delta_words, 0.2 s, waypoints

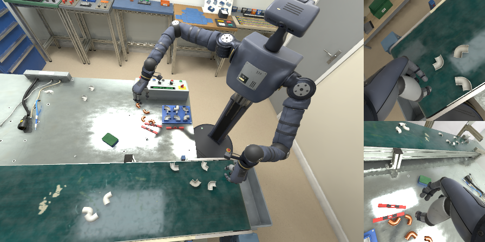R -150 753 643, 12 99 -10, -71 1 -70, 34, tips 15 22 125, 24 71 126, 7 71 125, -10 40 66, -21 40 59. L 328 759 213, -8 91 40, 4 -40 92, 4, tips 15 -33 124, 16 -61 125, 6 -43 74, -10 -40 66, -21 -39 60. Base. Camera 1011, 11 83 55, 99 -13 0

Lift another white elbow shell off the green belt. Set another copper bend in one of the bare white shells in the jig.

R left 36 down 31 away 36 cw 3 tipright 1 close 1t500500500i500500500m500500500r500500500l499500499 L left 27 down 2 near 4 tipaway 4 ccw 16 tipright 4 open 1t500500500i500500500m500500500r500500500l500500500 B500500500
